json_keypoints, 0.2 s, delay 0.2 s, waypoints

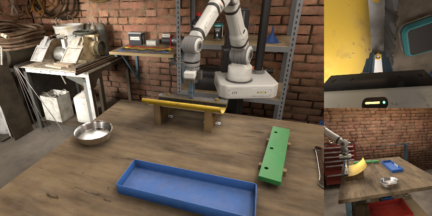R 514 -306 99, -1 0 -100, -97 24 1, 16. Base. Camera 1567 -335 529, -90 -9 -43, -8 100 -4
{"arm": {"points": [515.0, -305.9, 218.7, 531.5, -310.4, 98.5, 496.4, -301.7, 98.8]}, "base": [0.0, 0.0, 0.000]}

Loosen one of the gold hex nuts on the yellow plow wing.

{"arm": {"points": [515.5, -305.4, 218.9, 534.6, -292.9, 98.8, 495.7, -317.8, 98.9]}}
